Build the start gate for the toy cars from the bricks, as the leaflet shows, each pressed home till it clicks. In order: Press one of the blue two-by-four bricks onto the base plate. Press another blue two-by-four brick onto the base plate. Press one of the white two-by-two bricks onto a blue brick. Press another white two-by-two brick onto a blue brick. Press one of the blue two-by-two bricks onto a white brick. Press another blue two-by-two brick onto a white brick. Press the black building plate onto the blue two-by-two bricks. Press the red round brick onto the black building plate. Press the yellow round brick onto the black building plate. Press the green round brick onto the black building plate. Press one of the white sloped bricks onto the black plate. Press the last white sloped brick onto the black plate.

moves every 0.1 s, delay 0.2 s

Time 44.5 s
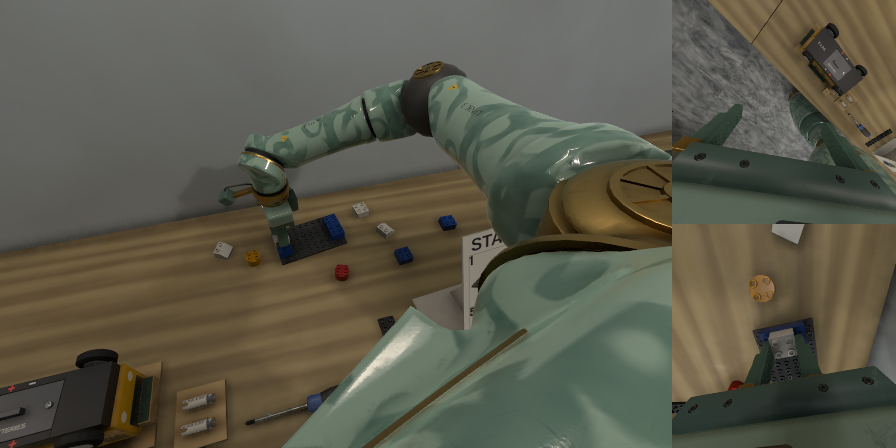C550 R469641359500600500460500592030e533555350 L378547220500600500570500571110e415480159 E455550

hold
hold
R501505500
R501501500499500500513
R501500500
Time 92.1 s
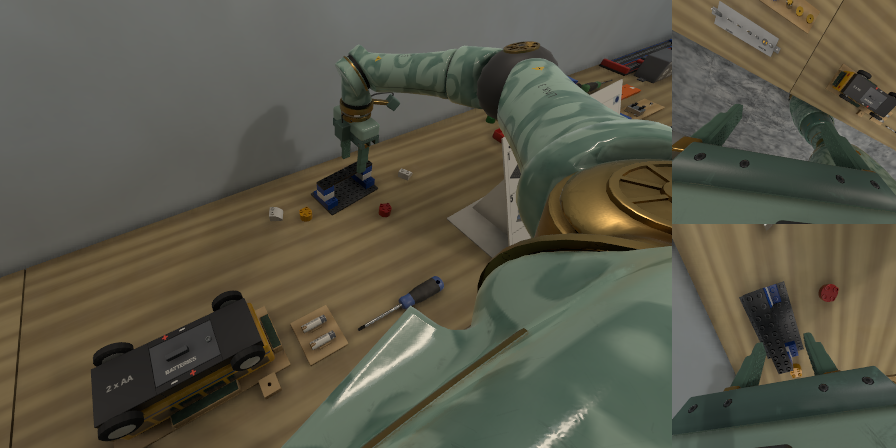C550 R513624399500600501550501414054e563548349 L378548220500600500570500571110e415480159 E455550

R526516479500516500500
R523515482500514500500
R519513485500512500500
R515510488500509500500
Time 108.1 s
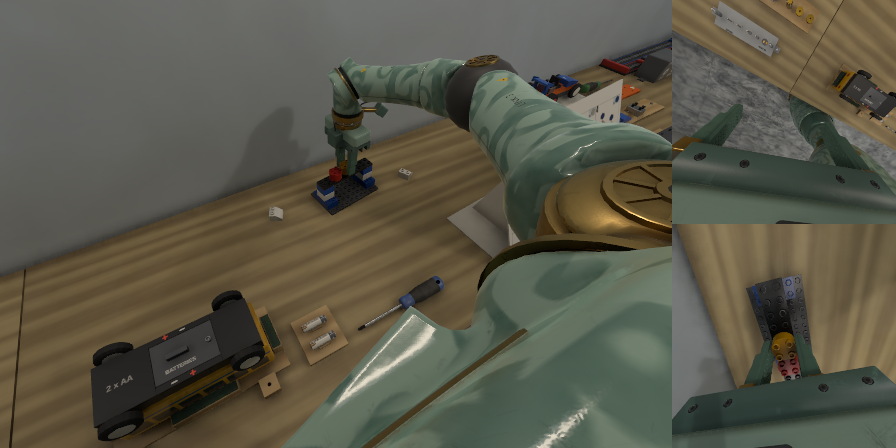C550 R505630405500600500562500422030e548554351 L378548220500600500570500571110e415480159 E455550

R501511500
R501511500
hold
hold
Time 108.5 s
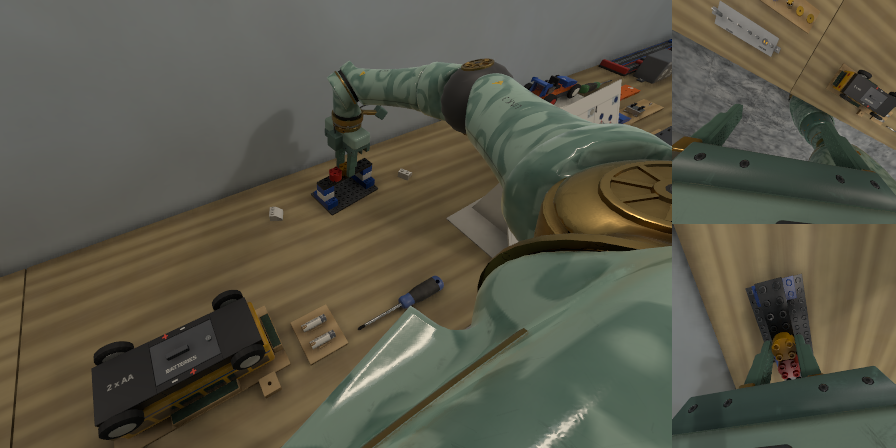C550 R505631406500600500562500421030e547555351 L378548220500600500570500571110e415480160 E455550

hold
R501505500
R501501500500500500514
R501500499
R501500499
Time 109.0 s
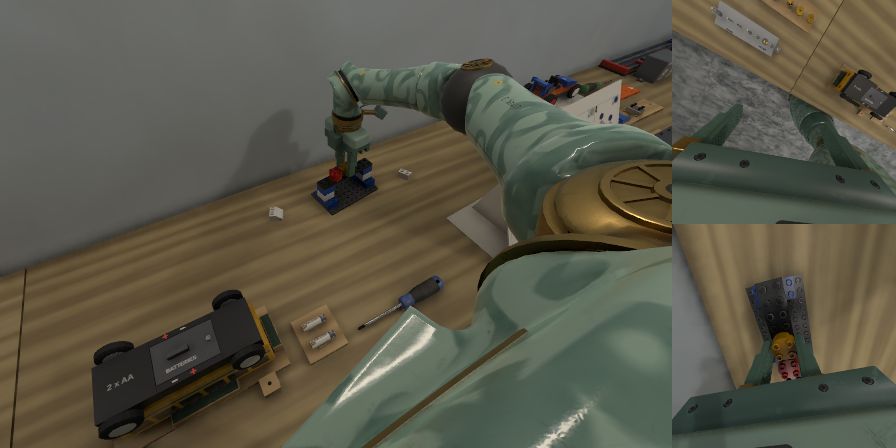C550 R505631405500600500562500421030e548554351 L378548220500600500570500571110e415480159 E455550

R500499500
R500497500
R500489500
R501481500
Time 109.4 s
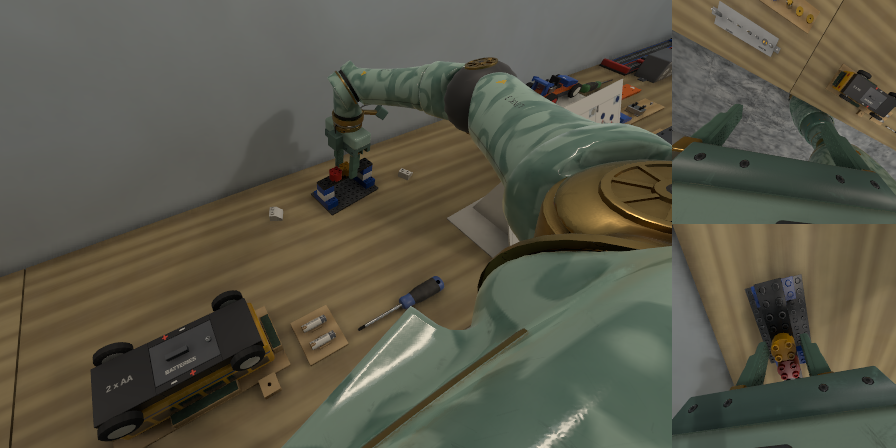C550 R505631405500600500562500421044e548554350 L378548220500600500570500571110e415480159 E455550

R501479498
R503481496
R508486493500501500500
R513492490500501500510
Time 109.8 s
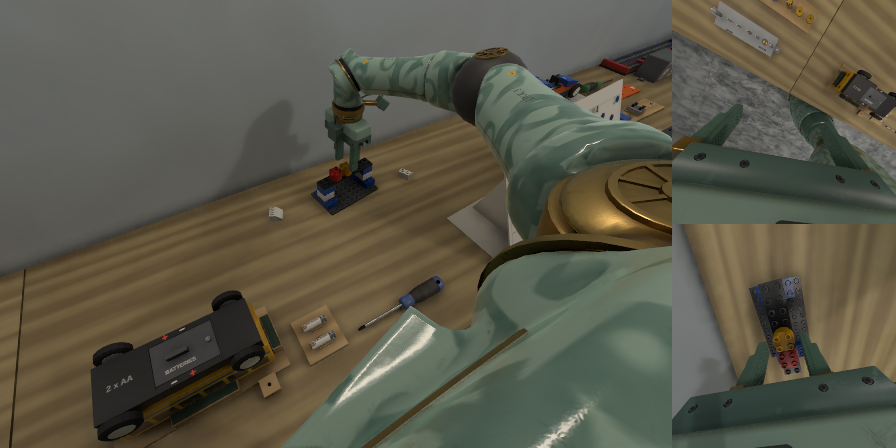C550 R506624404500600500562500421044e552550351 L378548220500600500570500571110e415480159 E455550

R518498485500502500500
R522502480500502500500
R525506477500502500500
R527509476499503500500
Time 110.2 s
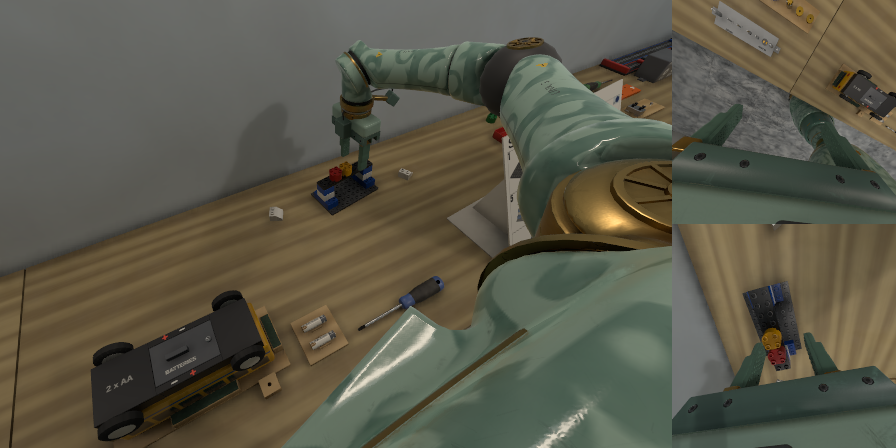C550 R512621399500600501560501420054e564548349 L378548220500600500570500571110e415480159 E455550

R525509478
R520508482499501500500
R512505490
hold
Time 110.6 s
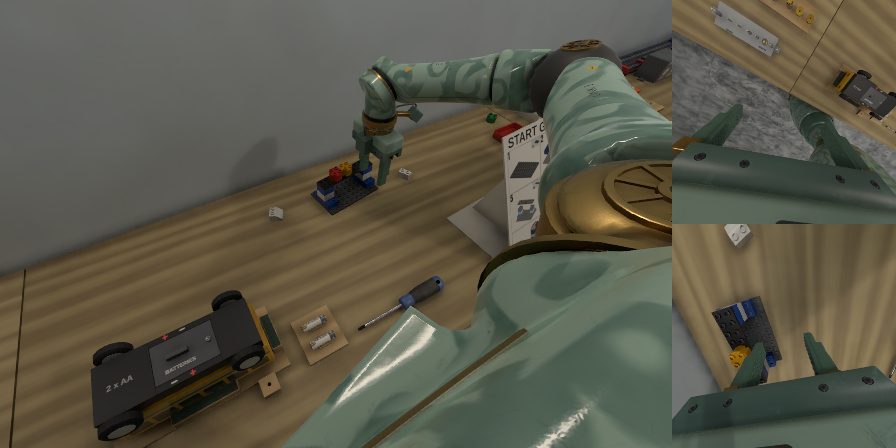C550 R522625390500600500558501418054e574547345 L378548220500600500570500571110e415480159 E455550

hold
hold
hold
hold
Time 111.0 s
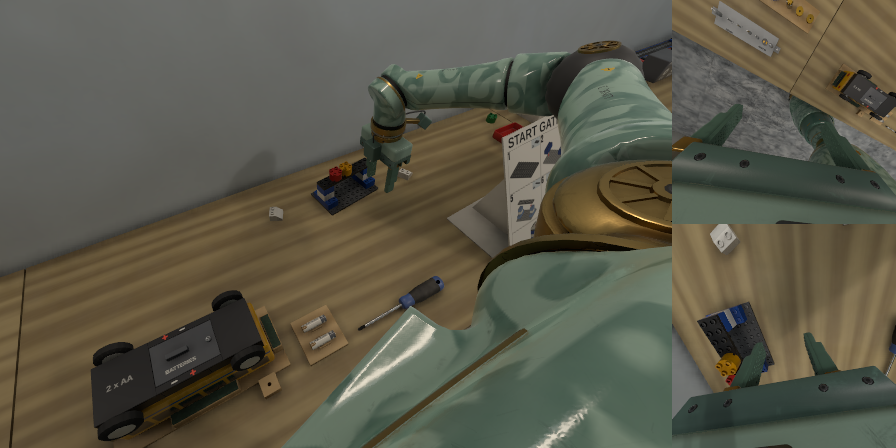C550 R525626388500600500557500418054e577547344 L378548220500600500570500571110e415480159 E455550

B500499500
B499496501
B498493502
B497489503
B496485504
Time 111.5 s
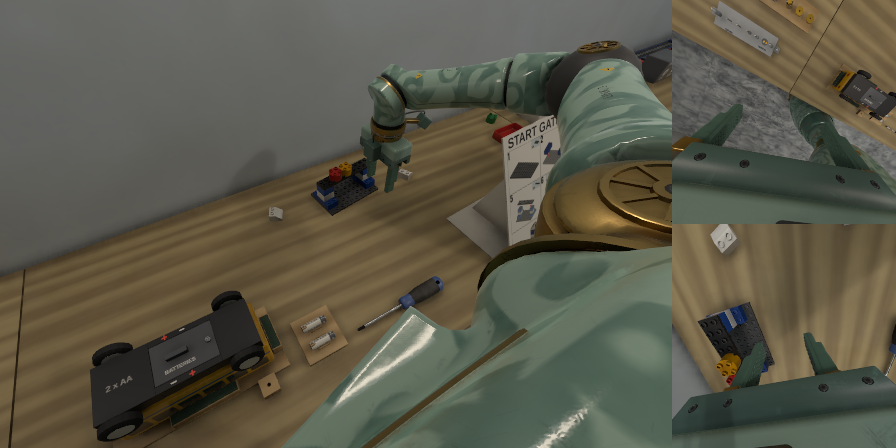C550 R525626388500600500557500418054e578547344 L378548220500600500570500571110e416480159 E455550

B494481505
B493477506
B493474507
B492471508
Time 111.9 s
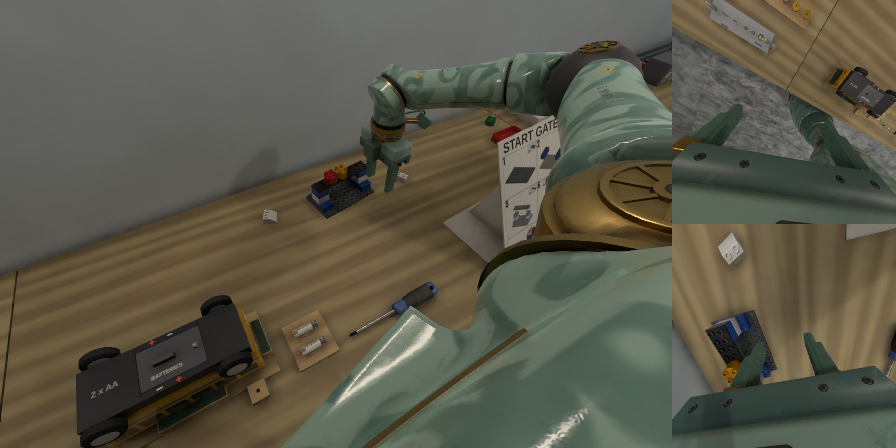C550 R525626388500600500557500418054e578547344 L378548220500600500570500571110e415480159 E455550

B491468509
B490465510
B490462510
B489460510
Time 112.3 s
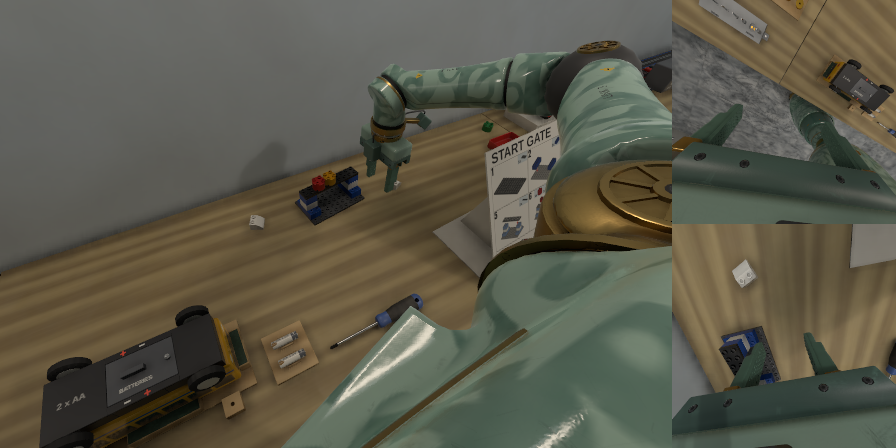C550 R525626388500600500557500418054e579547345 L378548220500600500570500571110e417480160 E455550

B488457511
B488456512
B488455513
B487453513
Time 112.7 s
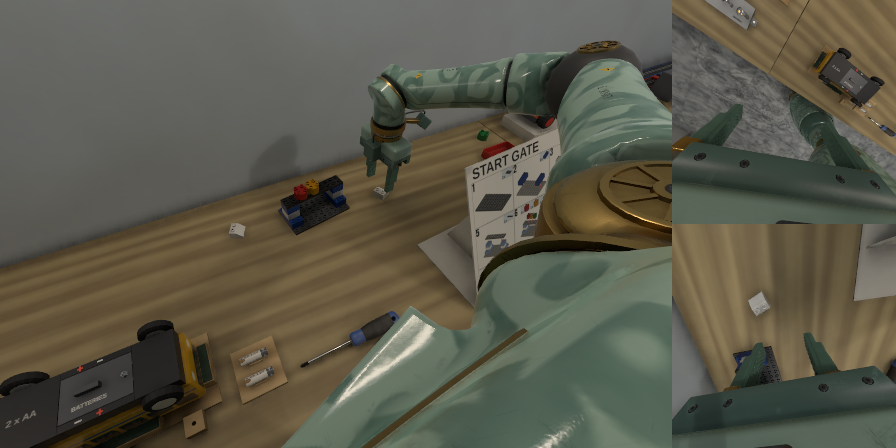C550 R525626388500600500557500418054e577547344 L378548220500600500570500571110e415480159 E455550

B487452513
B487451513
B486451513
B486451513
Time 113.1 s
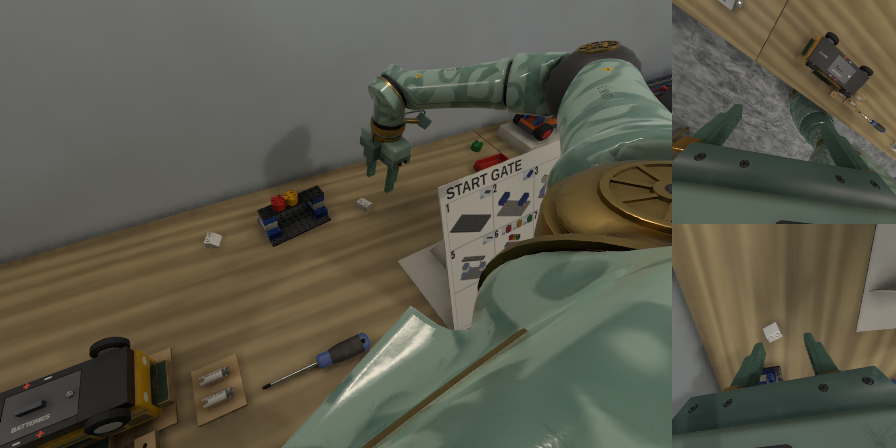C550 R525626388500600500557500418054e579547346 L378548220500600500570500571110e418480160 E455550

R500499499 B487451513
B487452513
B487453513
B488454512
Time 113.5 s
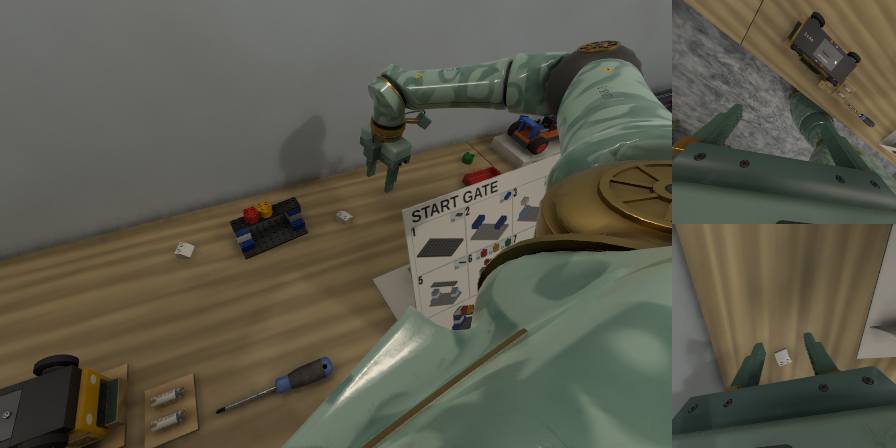C550 R525626388500600500557500418054e579547345 L378548220500600500570500571110e418480160 E455550

B488455512
B488457512
B488459511
B489462510
